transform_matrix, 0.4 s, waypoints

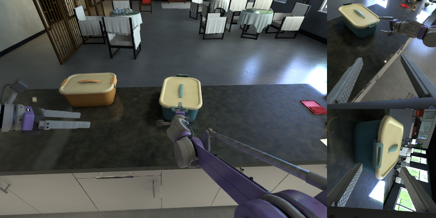R 652 -108 203, 90 -14 -42, 41 -6 91, 80. L 414 240 394, 46 -71 -53, -73 -64 23, 80. Camera 42 -3 741, 77 -3 -64, -4 -100 0
right matrix: 0.152 0.413 0.898 0.652 0.988 -0.060 -0.140 -0.108 -0.004 0.909 -0.418 0.203; gripper: 0.080
left matrix: 0.501 -0.732 0.461 0.414 -0.279 -0.641 -0.715 0.240 0.819 0.230 -0.526 0.394; gripper: 0.080

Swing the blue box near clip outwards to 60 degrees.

done
